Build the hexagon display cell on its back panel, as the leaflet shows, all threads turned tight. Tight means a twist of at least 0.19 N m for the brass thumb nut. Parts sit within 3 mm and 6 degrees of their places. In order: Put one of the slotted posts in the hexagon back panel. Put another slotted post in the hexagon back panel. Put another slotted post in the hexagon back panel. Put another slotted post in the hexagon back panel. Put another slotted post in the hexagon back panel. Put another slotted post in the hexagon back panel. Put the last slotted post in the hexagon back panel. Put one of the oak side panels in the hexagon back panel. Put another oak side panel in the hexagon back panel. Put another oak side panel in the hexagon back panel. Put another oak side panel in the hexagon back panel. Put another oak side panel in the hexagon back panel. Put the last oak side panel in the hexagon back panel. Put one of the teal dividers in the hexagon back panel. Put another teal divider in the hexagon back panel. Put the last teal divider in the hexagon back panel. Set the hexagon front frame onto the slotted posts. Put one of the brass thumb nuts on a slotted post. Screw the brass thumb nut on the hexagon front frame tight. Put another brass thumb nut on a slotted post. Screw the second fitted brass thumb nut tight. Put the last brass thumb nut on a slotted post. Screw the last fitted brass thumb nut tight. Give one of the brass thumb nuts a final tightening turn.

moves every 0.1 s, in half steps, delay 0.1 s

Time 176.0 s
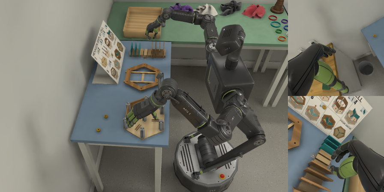C547 R501795670502600500400502507016t515532624i524562626m506562625r490540566l479539559e600755658 L489726428501600500600499510096t515512623i521394624m504394625r487393622l472396602e567726409

hold
hold
hold
hold
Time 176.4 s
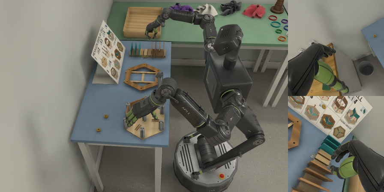C547 R504795671501600500400501508016t515532624i524562626m506562625r490540566l479539559e601755658 L491725428500600500600500510096t515512623i521394624m504394625r487393622l472396602e568726408

R494500497
hold
R501500499
R506514500
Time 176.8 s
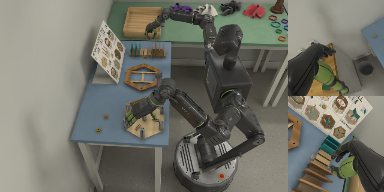C547 R502795671501600500400501508016t515532624i524562626m506562625r490540566l479539559e600755658 L490725428500600500600500510096t515512623i521394624m504394625r487393622l472396602e568726409

R507532502
R504548501
R503558500
R501552499
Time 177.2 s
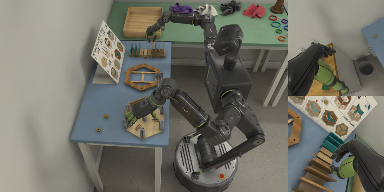C547 R503804671501600500400501508016t515532624i524562626m506562625r490540566l479539559e601754658 L490725428500600500600500510096t515512623i521394624m504394625r487393622l472396602e568726409

R501540499
R500528497500500503500
R503520497
R503516497
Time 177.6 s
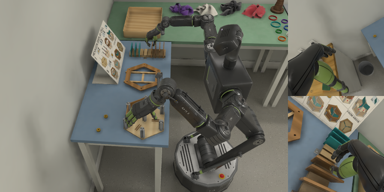C547 R503813671500600499400500508016t515532624i524562626m506562625r490540566l479539559e601754658 L490725428500600500600500510096t515512623i521394624m504394625r487393622l472396602e568726409

R501512499
R501506499
hold
hold
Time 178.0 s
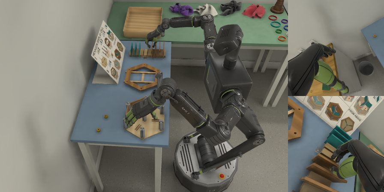C547 R503815671500600499400500508016t515532624i524562626m506562625r490540566l479539559e601754658 L490725428500600500600500510096t515512623i521394624m504394625r487393622l472396602e568726409

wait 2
R507494499t500504500i500494500m500495500
R510492499
R509494497i499494500m500495500
Rt500504501i499494500m500494500
R503498500501500499500i500494500m500495500
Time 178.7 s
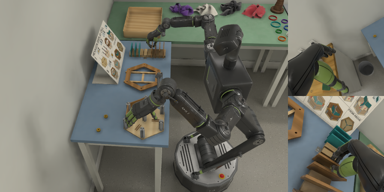C547 R504815671500600499400500508007t515535624i524557626m506557626r490540566l479539559e602754658 L490725428500600500600500510096t515512623i521394624m504394625r487393622l472396602e568726409

R503494500t500505500i500499499m500499499
R504478499i499496498m500497498
R504454499t501508497i498494498m500495498r500500498l500500499
R503428494t501510496i498492498m500493497r500500497l501500497
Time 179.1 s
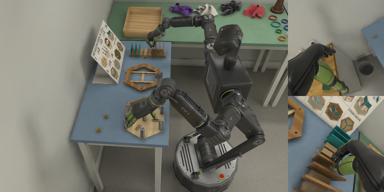C547 R504813671501600500400501508003t515537625i524555626m506556626r490540566l479539559e602754658 L490725428500600500600500510096t515512623i521394624m504394625r487393622l472396602e568726409

R500414486500498500500i499495499r500500497
R495408466500494500500m500497499r500500497l501501497
R491410445500490500500t501506498r500500497l501501497
R488426422500488500500r500500497
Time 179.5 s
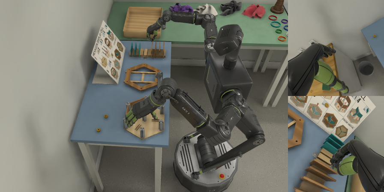C547 R504796668501600500400501506000t515542623i523550625m506551624r490540563l479539556e602753658 L490725428500600500600500510096t515512623i521394624m504394625r487393622l472396602e568726409

R486448405500486500500r500500497l500500498e475508502
R485470395500484500500r500501497l500500498e473510501
R483486391500482500500t500502500i500499500m499500500l500501498
R485496389500482500500r500502500l500501500
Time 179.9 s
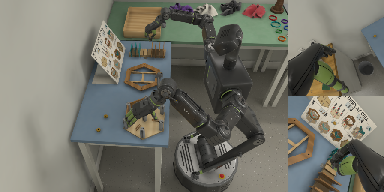C547 R501784649500600500400500495000t515542623i523550625m506550624r490540559l479540553e598755658 L490725428500600500600500510096t515512623i521394624m504394625r487393622l472396602e568726409

R483496388499482501500i500498499
R485498389499484501500m500499500r500501502l500500502
R485498389500484500500
R485498389501482501500
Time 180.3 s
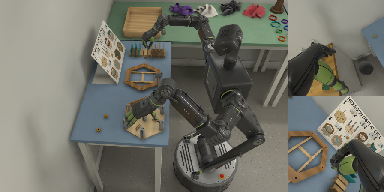C547 R496784622500600501402500481000t515541624i524550625m506551625r490542559l479541554e585756657 L490725428500600500600500510096t515512623i521394624m504394625r487393622l472396602e568726409

R485498389501482501500
R485498389500482500500e424506482
R485498389500482500500e423500475 Le500498500
R486498391500484500500r500499500
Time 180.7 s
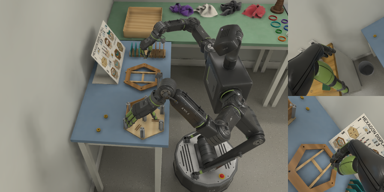C547 R493784598500600501405500468000t515541624i524550625m506551625r490542560l479541554e569757653 L490725428500600500600500510096t515512623i521394624m504394625r487393622l472396602e568725408

R486498391499484501500
R485496389500482503500
R485498389501482501500
R483498391500484500500
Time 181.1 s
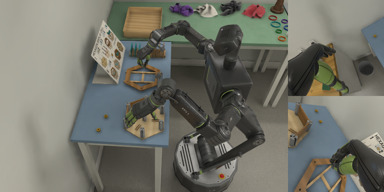C547 R489784577499600502410500457000t515541624i524550625m506551625r490541560l479541554e555758646 L490725428500600500600500510096t515512623i521394624m504394625r487393622l472396602e568725409

R485498392500484500500
R486498391501482501500e428496431
R486498391500482503500e433492425
R485498392499482501500
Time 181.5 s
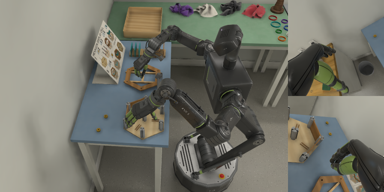C547 R486784553499600503416500446000t515541624i524550625m506551625r490541560l479541554e538758632 L490725428500600500600500510096t515512623i521394624m504394625r487393622l472396602e568725409

R485498392500484500500
R485498392501484501500
R485498392500482503500
R485498392499482501500
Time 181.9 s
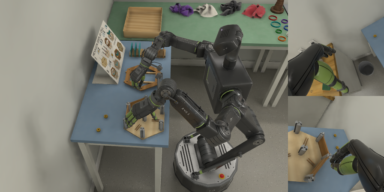C547 R482784529498600503424501435000t515541624i524550625m506551625r490541560l479541554e525757613 L490725428500600500600500510096t515512623i521394624m504394625r487393622l472396602e568725408

R485498392499484501500e470492403
R486498394500484503500e477488402
R486498397501482501500e485490401
R485500404500484500500
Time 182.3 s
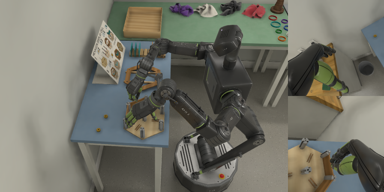C547 R478785505497600503433501426000t515541624i524550625m506551625r490541560l479541554e519755592 L490726427500600500600500510096t515512623i521394624m504394625r487393622l472396602e568726409

R487504415499486501500
R491518439499490501500
R494524462500494503500
R497526483
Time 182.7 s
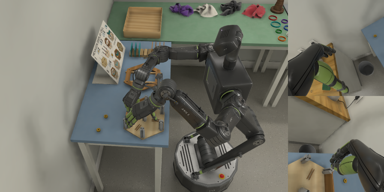C547 R475787484497600504442502419000t515541624i524550625m506551625r490541560l479541554e518756571 L490726427500600500600500510096t515512623i521394624m504394625r487393622l472396602e568725409

R500522497
R503512503
hold
hold
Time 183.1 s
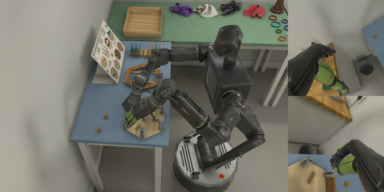C547 R475791483496600504442501419000t515541624i524550625m506551625r490541560l479541554e518758571 L490725428500600500600500510096t515512623i521394624m504394625r487393622l472396602e568725409

hold
hold
R503498506
R503498509
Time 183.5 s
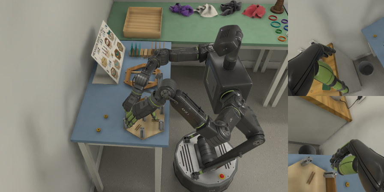C547 R475791483496600504442501419000t515541624i524550625m506551625r490541560l479541554e518758571 L490725427500600500600500510096t515512623i521394624m504394625r487393622l472396602e568725409

hold
hold
hold
hold
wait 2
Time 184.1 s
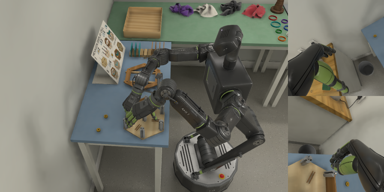C547 R475791484496600504442501419000t515541624i524550625m506551625r490541560l479541554e518758572 L490725427500600500600500510096t515512623i521394624m504394625r487393622l472396602e568725409

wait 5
R505486517499502499500r499500501
R507476535497504500500t500499500i500502500m501503500r500500502l500500502
R509474561499508501500t500494500i501509501m501508500r500500502l501498503
R514482581500512500500t500491500i501510501m500510500r500500502l500498503e502492574
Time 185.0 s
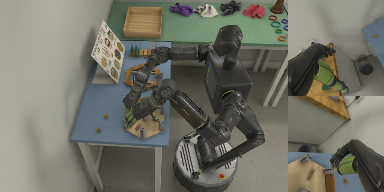C547 R476789488496600503440500420000t515541624i524552625m506552625r490541561l478540555e517757575 L490726427500600501600500510096t515512623i521394624m504394625r487393622l472396602e568725409

R517488595499514499500i500509500m500508500r500500502l500499503e507492588
R518494605499516499500r500500502e513502594
R518498608499518499500r500500502
R518496608500516500500r500500502
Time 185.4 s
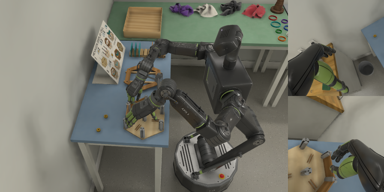C547 R479787509497600502431499427014t515532624i524562625m506562625r490541564l478539559e519757595 L490725428500600500600500510096t515512623i521394624m504394625r487393622l472396602e568725409

R520500609501516499500
R518498608500516497500r500499501
R518500608500516497500
R518498608499518499500e551498584
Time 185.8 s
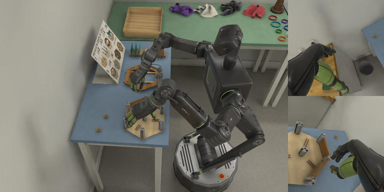C547 R483787535497600502422499438015t515532624i524562625m506562625r490540566l478539559e529759619 L490725427500600500600500510096t515512623i521394624m504394625r487393622l472396602e568725408

R518498608499518499500
R518498608499516499500
R520498606500516500500
R520500606501516499500
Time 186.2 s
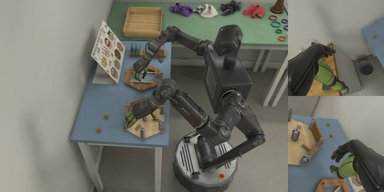C547 R486787556498600501415499447015t515532624i524562625m506562625r490540566l478539559e539759633 L490725428500600500600500510096t515512623i521394624m504394625r487393622l472396602e568726409

R518500608500516497500
R517498606499516499500
R518498605500518500500
R520498606500518500500
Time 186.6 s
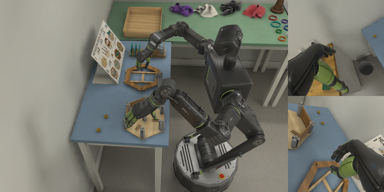C547 R489787579499600501409499458015t515532624i524562625m506562625r490540566l478539559e555760646 L490725428500600500600500510096t515512623i521394624m504394625r487393622l472396602e568726409

R518498608499516499500
R517500606500516497500
R518498605500516500500
R518498605500516500500
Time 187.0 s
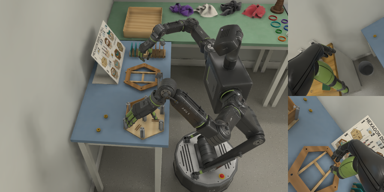C547 R493787603500600500405500470015t515532624i524562625m506562625r490540566l478539559e573758654 L490725428500600500600500510096t515512623i521394624m504394625r487393622l472396602e568726409

R518498605500518500500
R518500605500518500500
R518498605500516500500
R518498605500516497500
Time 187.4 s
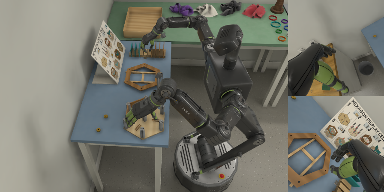C547 R496787626499600500401499483015t515532624i524562625m506562625r490540566l478539559e588756658 L490725428500600500600500510096t515512623i521394624m504394625r487393622l472396602e568726409

R518498605500516497500
R518500605500516500500e533498502
R520504604500518500500e528504500
R520508604500518500500
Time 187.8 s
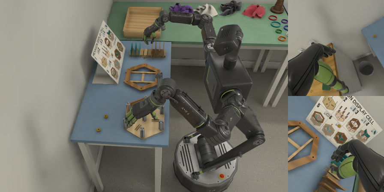C547 R500788649500600499400500495015t515532624i524562625m506562625r490540566l478539559e597754658 L490725428500600500600500510096t515512623i521394624m504394625r487393622l472396602e568725409

R518522599500516500500
R516540588501514499500
R512560558501510499500
R507572527
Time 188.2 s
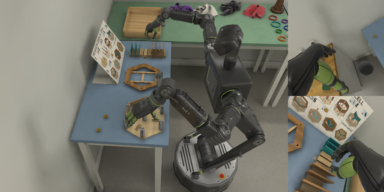C547 R503795670501600499400501506015t515532624i524562625m506562625r490540566l478539559e600754658 L490725428500600500600500510096t515512623i521394624m504394625r487393622l472396602e568726409

R504568507
R503556500
R501540496
R501526496
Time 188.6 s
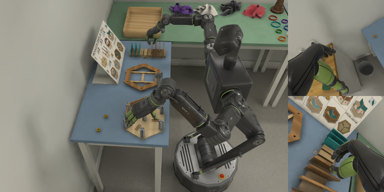C547 R504809672501600499400501507015t515532624i524562625m506562625r490540566l478539559e601754658 L490725428500600500600500510096t515512623i521394624m504394625r487393622l472396602e568726409

R501512496
hold
hold
hold
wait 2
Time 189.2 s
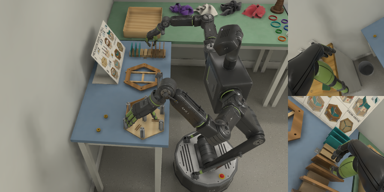C547 R504812672501600499400501507015t515532624i524562625m506562625r490540566l478539559e601754658 L490725428500600500600500510096t515512623i521394624m504394625r487393622l472396602e568725409

R501496496
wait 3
R500494500501500501500
R497492503501498501500
R497502503
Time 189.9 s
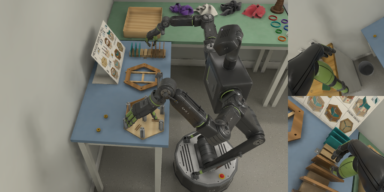C547 R503812672501600499400501507015t515532624i524562625m506562625r490540566l478539559e601754658 L490725428500600500600500510096t515512623i521394624m504394625r487393622l472396602e568726409

R499514499
R501516499
R501512499
hold
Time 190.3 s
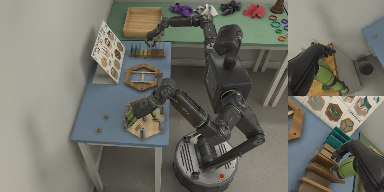C547 R503814672501600499400501506015t515532624i524562625m506562625r490540566l478539559e600754658 L490725428500600500600500510096t515512623i521394624m504394625r487393622l472396602e568726409

hold
hold
Rt500487500i500512500m500513500
Rt500485500i500515500m500515500
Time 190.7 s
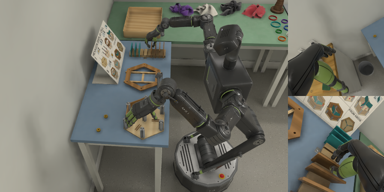C547 R503815672501600499400501506020t515529624i524565625m506565625r490540566l478539559e600754658 L490725428500600500600500510096t515512623i521394624m504394625r487393622l472396602e568725409

hold
hold
Rt500496500
R504498499t500495500
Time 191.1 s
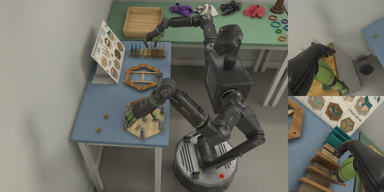C547 R502815672501600499400501506042t515520624i524577625m506577625r490540566l478539559e600754658 L490725428500600500600500510096t515512623i521394624m504394625r487393622l472396602e568725409

Rt500495501
Rt500494501
R504486499
R504468499t500493500
R503446489t500494500
R498430472501498501500t500498500
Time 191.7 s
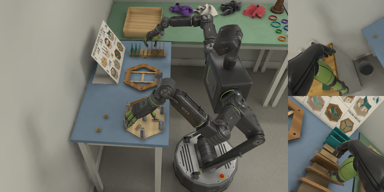C547 R502812672501600499400501506045t515517624i524577625m506577625r490540566l478539559e600754658 L490725428500600500600500510096t515512623i521394624m504394625r487393622l472396602e568726409

R490432446500494500500t500502500
R481448421500492500500t500503500
R477466402500492500500
R478480394500490500500
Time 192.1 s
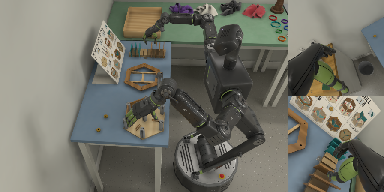C547 R500799661500600500400500503047t515515624i524577625m506577625r490540566l478539559e600753658 L490725428500600500600500510096t515512623i521394624m504394625r487393622l472396602e568725409

R476490392500490500500
R476496392499490501500
R478498391499490501500
R478498391500490500500
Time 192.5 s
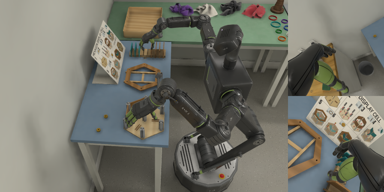C547 R494797635500600500400500495046t515516624i524577625m506577625r490540566l478539559e590756658 L490725428500600500600500510096t515512623i521394624m504394625r487393622l472396602e568725409

R478498394500490500500
R478496394500488500500
R478496394499488499500e427510482 Le501500499
R476498392500490500500e423508478
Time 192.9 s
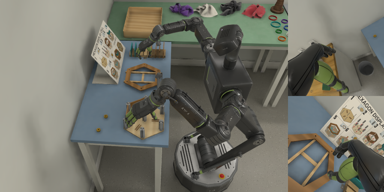C547 R490797615500600500401500488046t515516624i524577625m506577625r490540566l478539559e579759656 L490725428500600500600500510096t515512623i521394624m504394625r487393622l472396602e568725409

R476496392500490500500e421510473
R479500392500490500500e420512466
R478498394499490501500e419508459
R478498394499490501500
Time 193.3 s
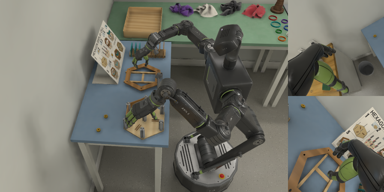C547 R484797591501600500402501480046t515516624i524577625m506577625r490540566l478539559e562760650 L490725428500600500600500510096t515512623i521394624m504394625r487393622l472396602e568725408

R476498395500490500500
R478496394500490500500
R478498394500490500500
R478498394499490501500
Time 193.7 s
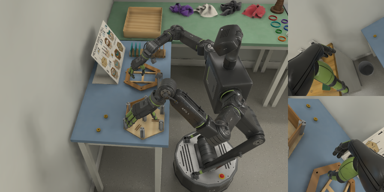C547 R478797565501600500404501472046t515516624i524577625m506577625r490540566l478539559e540763634 L490725428500600500600500510096t515512623i521394624m504394625r487393622l472396602e568725409

R478498394499490501500e437494427
R479498395500490500500e440496418
R478496396501490501500e448500417
R478498396500490503500e452500410
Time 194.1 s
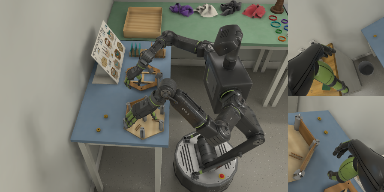C547 R474797545501600500406501465046t515516624i524577625m506577625r490540566l478539559e530762621 L490725428500600500600500510096t515512623i521394624m504394625r487393622l472396602e568725408

R476498395499490501500e459496409
R479498395499490501500e465494406
R479496395499490501500
R478500396499490501500
